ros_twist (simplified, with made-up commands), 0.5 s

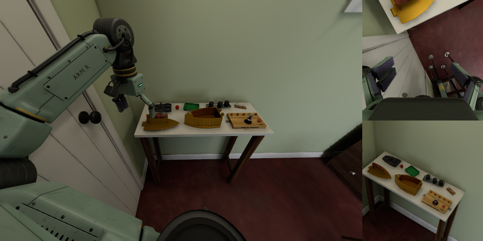R 514 320 237, 0 0 -100, 0 -100 0, 120. Base. Camera 234 31 520, 70 28 -66, 37 -93 0

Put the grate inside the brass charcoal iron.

twist: {linear: {x: 0.000, y: 0.000, z: 0.000}, angular: {x: 0.00, y: 0.00, z: 0.00}}
gripper: {position: 0.120}
cmd_vel: {linear: {x: 0.138, y: -0.066}, angular: {z: 0.004}}
